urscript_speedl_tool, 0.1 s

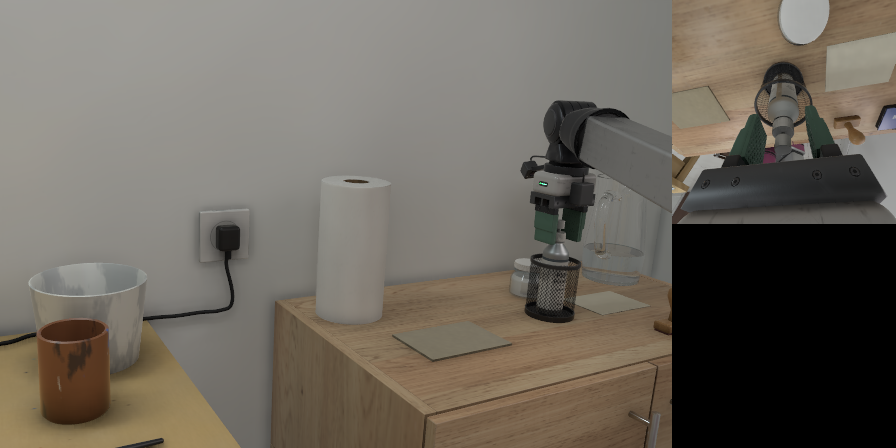R 384 243 1094, 0 100 0, 87 0 49, 50. Camera 385, 1 22 98, 100 -5 0

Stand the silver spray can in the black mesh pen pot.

speedl(in_tool([0.000, 0.000, 0.000, 0.00, 0.00, 0.00]), a=5)
rq_move(120)
